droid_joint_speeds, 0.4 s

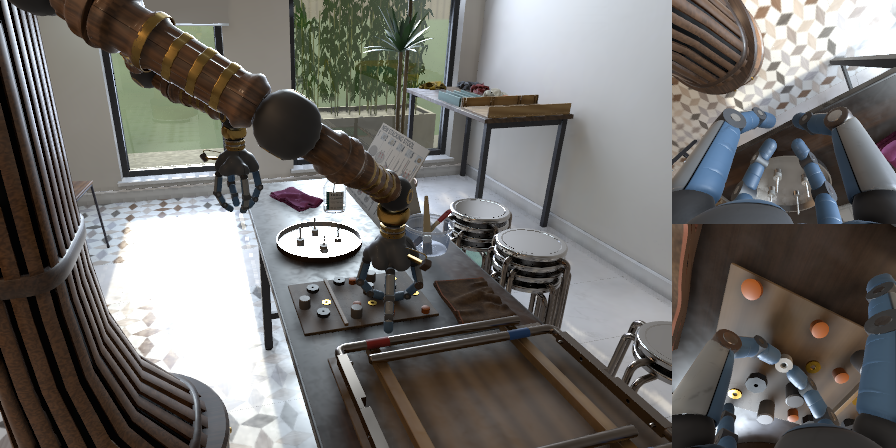R joints 32 63 -113 66 71 -60 -115, 715 -196 11, 0 0 -100, -93 36 0, 20, tips 0 -20 162, 136 0 165, 0 20 162, -137 0 165. L joints 85 60 -129 127 42 -82 -19, 397 289 109, 0 0 -100, -26 97 0, 40, tips 0 30 179, 30 0 179, 0 -30 179, -30 0 179. Torso joints 501. Base. Camera 306 -1192 685, 24 88 -40, 97 -26 1

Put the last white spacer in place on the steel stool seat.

[0.07, 0.14, -0.01, 0.25, 0.03, -0.10, 0.15, 0.97, 0.000, 0.000, 0.000, -0.019, 0.000, 0.012, 0.000, 0.000, 0.000, 0.012, 0.000, 0.008, 0.00, 0.00, 0.00, 0.00, 0.00, 0.00, 0.00, 0.79, 0.000, 0.000, 0.000, 0.000, 0.000, 0.000, 0.000, 0.000, 0.000, 0.000, 0.000, 0.000, -0.001, 0.000, 0.000, 0.000]
